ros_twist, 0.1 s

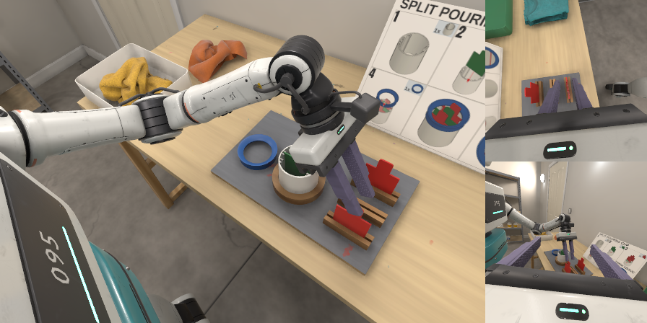R 374 -272 1163, 31 95 -7, 95 -31 1, 128. L 503 -47 956, 12 -50 -85, -97 -24 0, 32. Base. Camera 243 -159 1424, 27 53 -80, 80 -59 -12

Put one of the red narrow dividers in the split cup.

right_twist: {linear: {x: 0.000, y: 0.000, z: 0.000}, angular: {x: 0.00, y: 0.00, z: 0.00}}
right_gripper: {position: 0.128}
left_twist: {linear: {x: 0.007, y: 0.003, z: -0.050}, angular: {x: 0.00, y: 0.00, z: 0.00}}
left_gripper: {position: 0.032}
cmd_vel: {linear: {x: 0.000, y: 0.000}, angular: {z: 0.00}}
